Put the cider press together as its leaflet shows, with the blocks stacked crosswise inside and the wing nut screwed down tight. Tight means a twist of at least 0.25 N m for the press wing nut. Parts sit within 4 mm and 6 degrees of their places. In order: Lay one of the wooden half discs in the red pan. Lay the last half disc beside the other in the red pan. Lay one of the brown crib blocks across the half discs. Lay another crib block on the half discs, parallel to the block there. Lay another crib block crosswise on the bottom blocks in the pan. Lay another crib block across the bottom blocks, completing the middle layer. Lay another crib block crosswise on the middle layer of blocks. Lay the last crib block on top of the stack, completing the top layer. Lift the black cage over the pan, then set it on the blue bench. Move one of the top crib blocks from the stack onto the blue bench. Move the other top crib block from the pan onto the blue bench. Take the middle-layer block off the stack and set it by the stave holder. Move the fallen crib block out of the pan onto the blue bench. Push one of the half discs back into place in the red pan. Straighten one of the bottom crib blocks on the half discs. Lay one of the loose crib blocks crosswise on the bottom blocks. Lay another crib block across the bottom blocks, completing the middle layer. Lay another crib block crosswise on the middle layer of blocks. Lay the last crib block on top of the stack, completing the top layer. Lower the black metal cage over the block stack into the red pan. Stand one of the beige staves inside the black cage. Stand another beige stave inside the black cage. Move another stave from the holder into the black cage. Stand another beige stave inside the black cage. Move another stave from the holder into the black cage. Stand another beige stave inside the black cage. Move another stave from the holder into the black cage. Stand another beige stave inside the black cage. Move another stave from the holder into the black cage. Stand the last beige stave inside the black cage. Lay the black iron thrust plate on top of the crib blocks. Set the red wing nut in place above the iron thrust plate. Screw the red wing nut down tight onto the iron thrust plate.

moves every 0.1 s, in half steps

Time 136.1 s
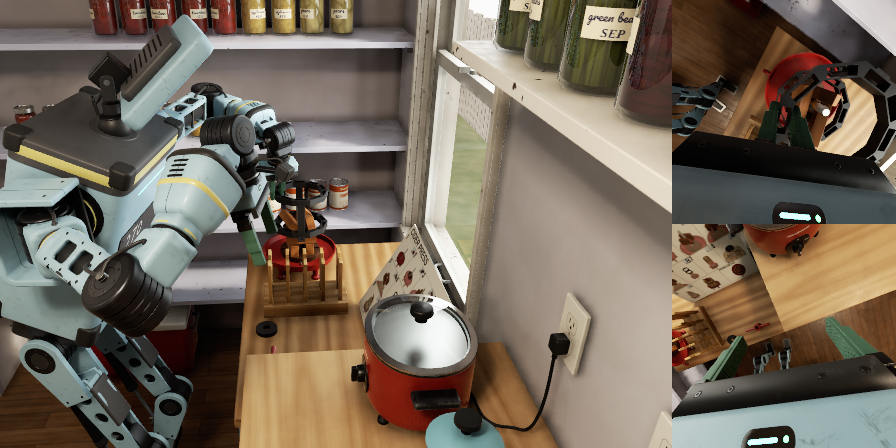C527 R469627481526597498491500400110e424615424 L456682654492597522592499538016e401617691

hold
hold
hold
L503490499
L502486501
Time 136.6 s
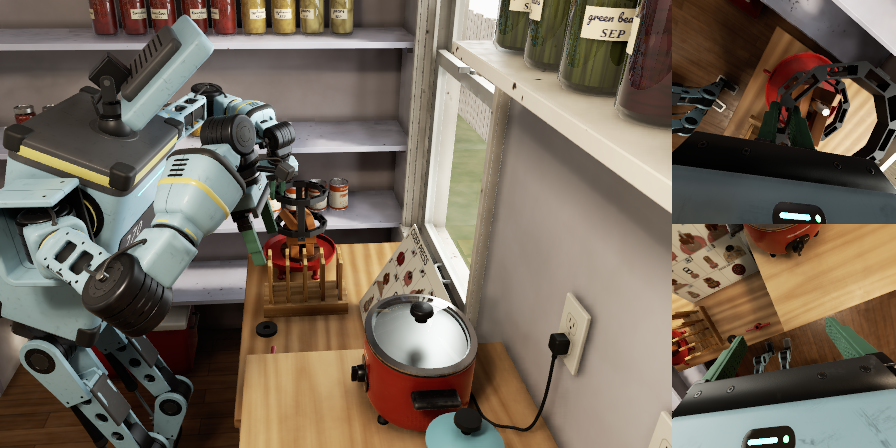C527 R469627481526597498491500400110e424615424 L456681654492597522592499538016e401617691

L502484501
L500484500
L500484500
L502484501
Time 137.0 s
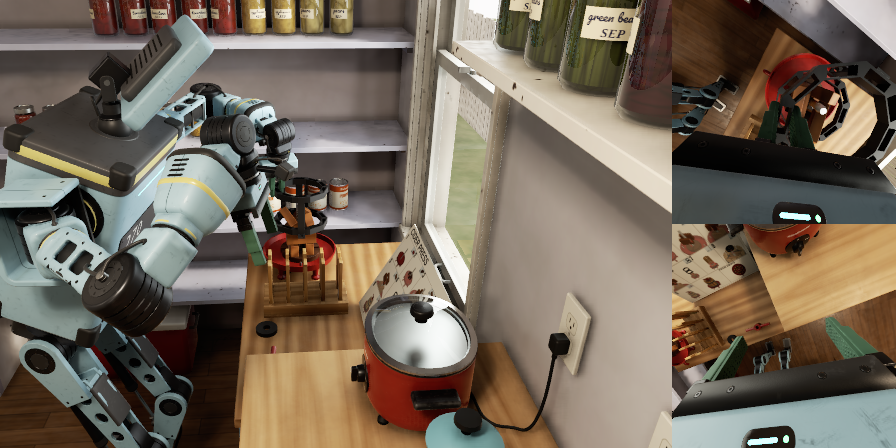C527 R469627481526597498491500400110e424615424 L456679654492597522592499538016e400617691

L502484501501500496500
L500484500
hold
hold
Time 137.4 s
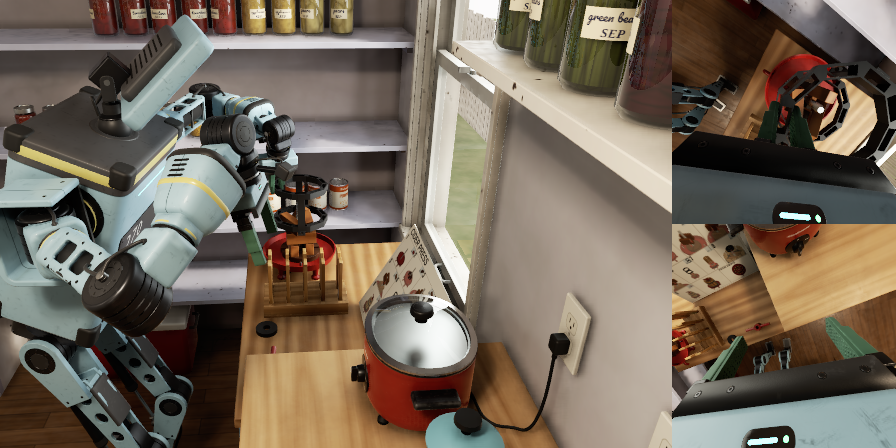C527 R469627481526597498491500400110e424615424 L455677655492597523592498538016e400617691

hold
hold
L500490500
L500486500
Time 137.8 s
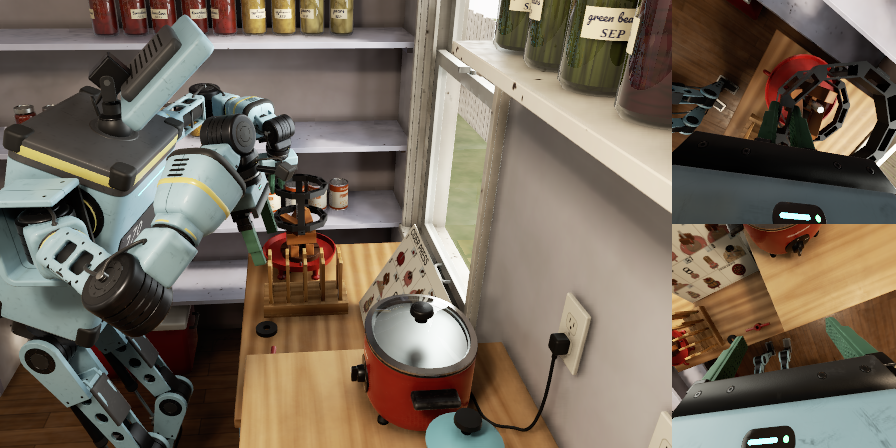C527 R469627481526597498491500400110e424615424 L455676655492597523592499538016e400617691

L503484499
L503484499
L500482500
L500484500e499504502
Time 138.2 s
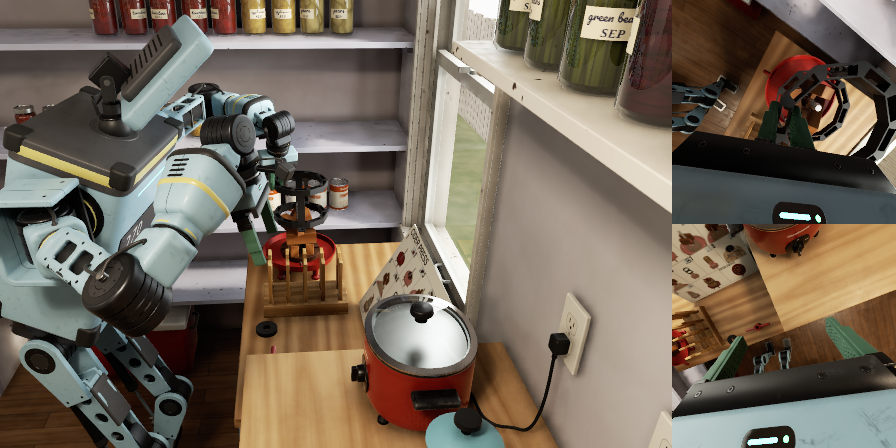C527 R469627481526597498491500400110e424615424 L456673655492597523592498539016e399617691

L500484500e502506501
L500484500e502504501
L501484498e499502502
L500486500e500502500
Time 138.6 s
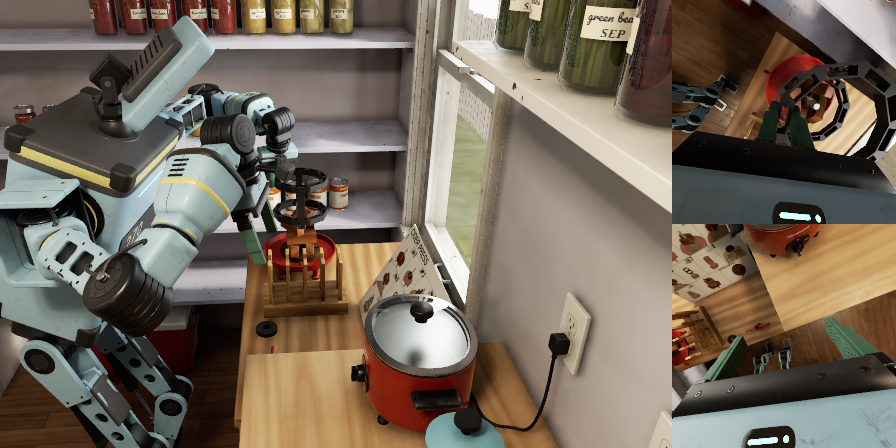C527 R469627481526597498491500400110e425615424 L456671655492597523592498539016e399617691

L500486500e502502501
L502484501e502502501
Le502504501
hold
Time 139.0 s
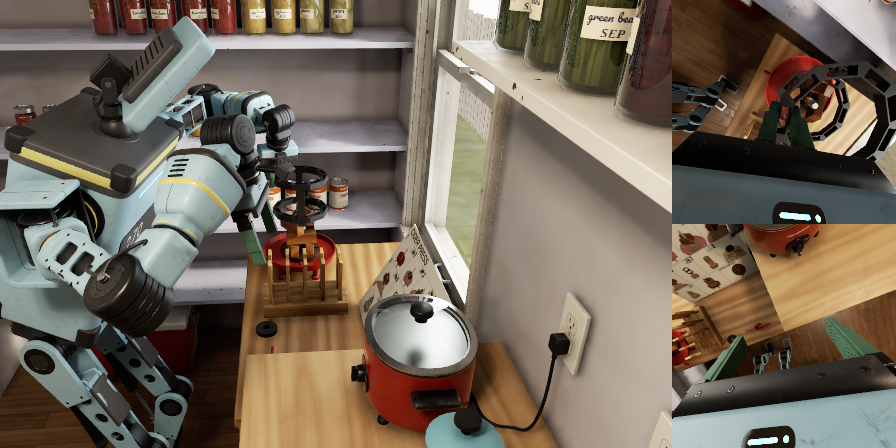C527 R469627481526597498491500400110e425615424 L456669655492597523592498539016e399617691

hold
L500470500
L500446500
L501434498
